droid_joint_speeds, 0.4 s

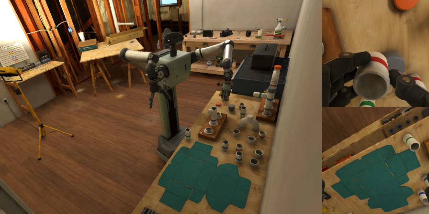R joints 11 136 -1 108 -74 42 31, 403 -497 400, 16 -1 -99, 14 99 1, 126, tips 0 -75 145, 23 74 147, 0 74 147, -23 74 147. L joints 113 34 -115 106 -71 14 75, 519 166 149, 2 -3 -100, -6 100 -3, 35, tips 0 24 144, 23 -14 144, 0 -29 147, -23 -20 145. Torso joints 710. Base. Camera 1309 -1167 1102, -67 50 -55, 66 74 -13

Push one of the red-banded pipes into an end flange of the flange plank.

[0.01, -0.01, 0.00, 0.02, 0.00, -0.01, 0.01, 0.00, 0.000, 0.000, 0.000, 0.000, 0.000, 0.000, 0.000, 0.000, 0.000, 0.000, 0.000, 0.000, -0.28, -0.67, 0.17, -0.38, 0.07, -0.09, 0.78, 0.84, 0.000, 0.000, 0.000, 0.000, 0.000, 0.000, 0.000, 0.000, 0.000, 0.000, 0.000, 0.000, 0.004, 0.000, 0.000, 0.000]
